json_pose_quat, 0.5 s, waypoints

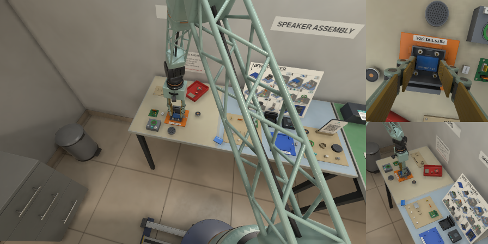R 705 422 54, 0 0 -100, -1 100 0, 55. Base. Camera 51 227 901, 57 13 -81, 23 -97 0
{"arm": {"position": [0.705, 0.422, 0.054], "rotation": [0.000, -0.006, 1.000, -0.001], "gripper": 0.055}, "base": [0.000, 0.000, 0.000]}

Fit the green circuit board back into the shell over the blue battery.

{"arm": {"position": [0.705, 0.422, 0.076], "rotation": [0.000, -0.001, 1.000, 0.000]}}
